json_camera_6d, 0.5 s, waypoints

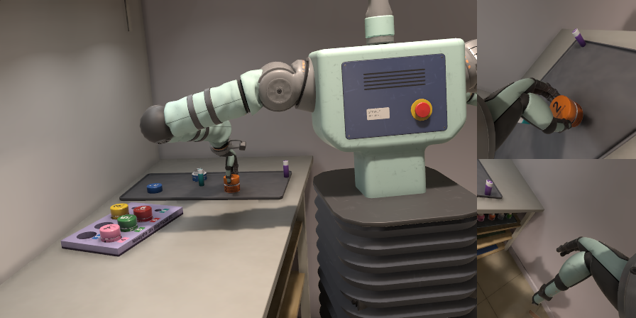R 460 -86 1702, 8 97 25, -7 -24 97, 81, tips 13 -10 103, 18 89 104, 3 90 105. L -22 58 1756, 7 97 24, -19 25 -95, 41, tips 11 -13 104, 20 -66 105, 5 -66 105. Base. Camera 544, -8 -96 -25
{"right": {"position": [0.460, -0.086, 1.702], "rotation": [-0.995, 0.092, -0.045, -0.066, -0.242, 0.968], "gripper": 0.081, "thumb": [0.013, -0.010, 0.103], "index": [0.018, 0.089, 0.104], "middle": [0.003, 0.090, 0.105]}, "left": {"position": [-0.022, 0.058, 1.756], "rotation": [0.979, -0.019, -0.205, -0.194, 0.254, -0.948], "gripper": 0.041, "thumb": [0.011, -0.013, 0.104], "index": [0.020, -0.066, 0.105], "middle": [0.005, -0.066, 0.105]}, "base": [0.000, 0.000, 0.000]}

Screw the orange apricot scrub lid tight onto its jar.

{"right": {"position": [0.460, -0.086, 1.703], "rotation": [-0.995, 0.092, -0.045, -0.066, -0.241, 0.968], "gripper": 0.081, "thumb": [0.013, -0.010, 0.103], "index": [0.018, 0.089, 0.104], "middle": [0.003, 0.090, 0.105]}, "left": {"position": [-0.024, 0.065, 1.758], "rotation": [0.376, 0.206, -0.904, -0.924, 0.159, -0.348], "gripper": 0.027, "thumb": [0.017, -0.052, 0.089], "index": [0.018, -0.044, 0.099], "middle": [0.005, -0.046, 0.098]}, "base": [0.000, 0.000, 0.000]}
